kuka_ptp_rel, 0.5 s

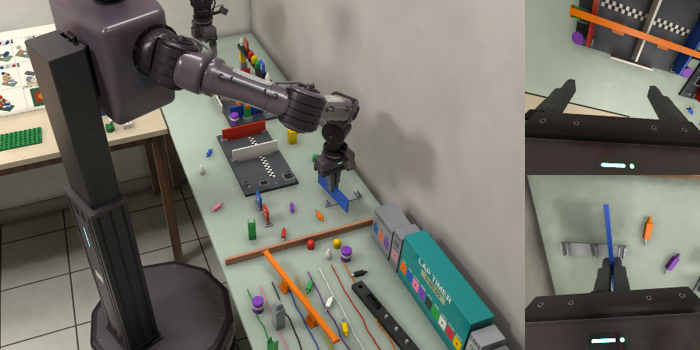R joints 66 60 -97 81 -60 -8 33, 457 -382 847, 0 0 -100, -97 23 0, 4. L joints 100 45 -125 77 -64 13 112, 548 346 973, 0 0 -100, -18 -98 0, 110. Torso joints 844. Base. Camera -514 -1220 1963, 49 59 -64, 75 -66 -3

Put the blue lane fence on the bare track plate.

R: PTP_REL {A1 2.29, A2 1.09, A3 -0.27, A4 9.83, A5 -3.03, A6 -3.24, A7 -7.91}
R: GRIP(0.2)
L: PTP_REL {A1 -0.03, A2 -0.06, A3 0.00, A4 -0.08, A5 0.00, A6 0.04, A7 -0.01}
